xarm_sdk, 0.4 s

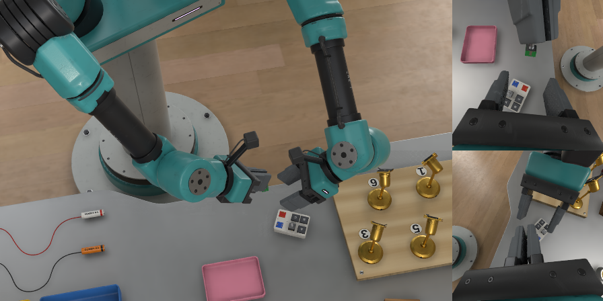R 690 -23 153, 13 78 -61, 97 3 25, 5. L 720 27 105, -32 -70 -64, -85 50 -13, 58. Camera 1292 -445 1398, -47 27 -84, 54 84 -3
right.set_servo_cartesian([689.6, -22.9, 153.2, 158.0, -48.6, 108.6])
right.set_gripper_position(43)
left.set_servo_cartesian([719.9, 26.9, 104.8, -168.5, -49.4, -129.4])
left.set_gripper_position(520)

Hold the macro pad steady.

right.set_servo_cartesian([700.4, -22.2, 116.1, 171.9, -42.3, 87.6])
right.set_gripper_position(3)
left.set_servo_cartesian([731.2, 26.4, 83.3, -174.8, -37.7, -134.7])
left.set_gripper_position(719)
